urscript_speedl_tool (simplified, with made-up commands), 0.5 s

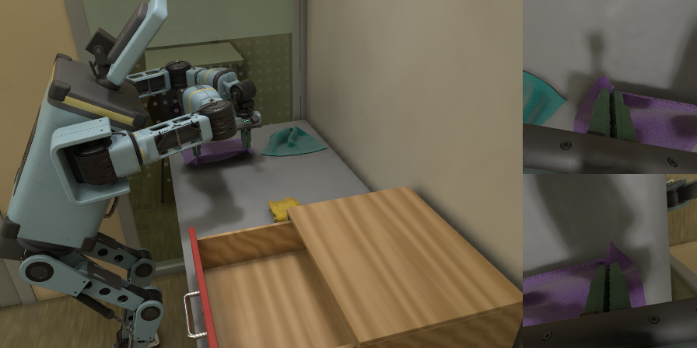R -268 706 1418, -1 100 0, -97 -1 -23, 3. L -88 707 1460, -1 100 0, -97 -1 -25, 4. Base. Camera 793, -2 50 87, 100 5 0

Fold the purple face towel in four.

right: speedl(in_tool([0.076, -0.071, -0.213, -0.01, 0.01, -0.38]), a=5)
right: rq_move(251)
left: speedl(in_tool([0.001, -0.062, -0.213, -0.01, 0.00, -0.38]), a=5)
left: rq_move(255)
set_base([0.000, 0.000, 0.000])
